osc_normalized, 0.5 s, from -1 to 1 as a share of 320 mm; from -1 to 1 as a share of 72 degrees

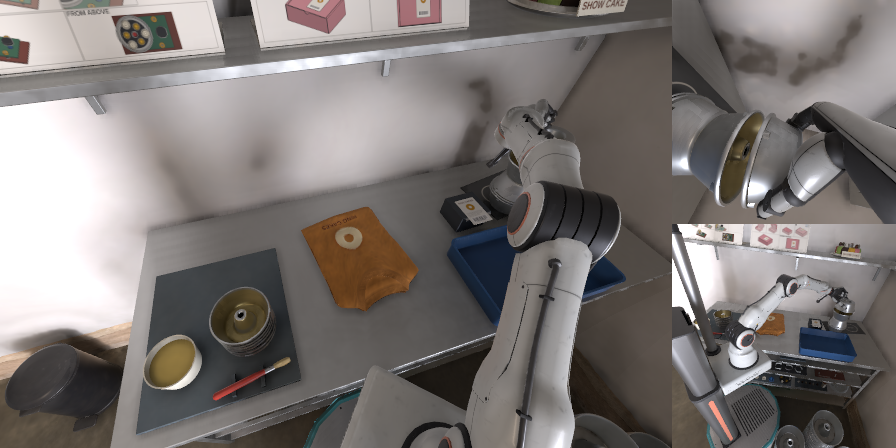R 990 -74 1145, 42 -78 -46, 89 45 5, 135, tips 21 -13 176, 34 147 178, 9 141 178, -14 61 80, -31 60 72. Base. Head 26 50. Camera 13 191 1646, 58 28 -77, 44 -90 0

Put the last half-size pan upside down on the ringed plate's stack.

[-0.033, 0.004, -0.063, -0.004, -0.024, 0.000, -0.76, 0.000, 0.000, 0.000, 0.000, 0.000, 0.000, 0.000, 0.000, 0.000, 0.000, 0.000, 0.000, 0.000, 0.000, 0.000, 0.000, 0.000, 0.000, 0.000, 0.000]
